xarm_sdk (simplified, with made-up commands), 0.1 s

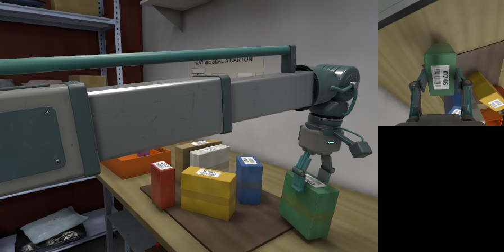R 825 -96 969, 1 10 -99, -94 33 3, 56. Base. Camera 283 -345 1203, 60 77 -19, 79 -61 1
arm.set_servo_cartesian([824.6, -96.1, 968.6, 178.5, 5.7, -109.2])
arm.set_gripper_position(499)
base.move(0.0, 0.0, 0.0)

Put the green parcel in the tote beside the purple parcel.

arm.set_servo_cartesian([823.6, -96.3, 1027.6, 179.0, 3.7, -109.2])
arm.set_gripper_position(467)
